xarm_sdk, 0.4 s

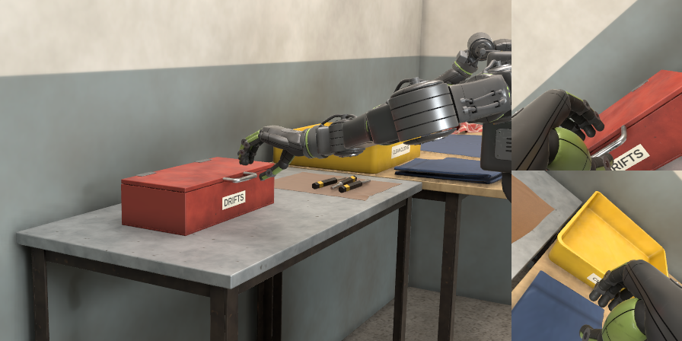R 373 -406 167, 0 0 -100, 100 0 0, 32, tips 15 23 124, 21 70 126, 4 70 125, -12 71 122, -27 73 109. L 500 341 114, 66 3 -75, -75 -1 -66, 30, tips 15 -25 124, 21 -69 125, 4 -69 126, -12 -70 121, -27 -72 109. Base. Camera -322 1653 383, 52 -83 -18, -85 -53 1
right.set_servo_cartesian([373.0, -406.0, 166.7, -180.0, 0.0, 90.0])
right.set_gripper_position(284)
right.move_thumb(15.1, 23.1, 124.2)
right.move_index(21.0, 70.3, 125.6)
right.move_middle(4.1, 70.1, 125.4)
right.move_ring(-12.4, 71.2, 121.8)
right.move_little(-27.3, 73.3, 109.4)
left.set_servo_cartesian([500.3, 341.2, 113.9, -139.0, 0.5, -88.4])
left.set_gripper_position(263)
left.move_thumb(15.0, -24.5, 124.4)
left.move_index(21.1, -69.1, 125.0)
left.move_middle(4.0, -69.2, 125.7)
left.move_ring(-12.2, -69.6, 121.5)
left.move_little(-27.4, -71.7, 109.4)
base.move(0.0, 0.0, 0.0)

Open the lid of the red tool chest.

right.set_servo_cartesian([373.7, -406.2, 166.4, -179.9, 0.0, 90.0])
right.move_thumb(15.1, 22.5, 124.5)
right.move_index(21.0, 69.8, 125.7)
right.move_ring(-12.5, 71.4, 121.8)
right.move_little(-27.2, 73.2, 109.4)
left.set_servo_cartesian([500.4, 344.6, 109.9, -138.4, 0.6, -88.2])
left.set_gripper_position(265)
left.move_thumb(15.2, -24.2, 124.4)
left.move_index(21.0, -69.2, 125.0)
left.move_middle(4.1, -69.4, 125.8)
left.move_little(-27.4, -72.0, 109.3)
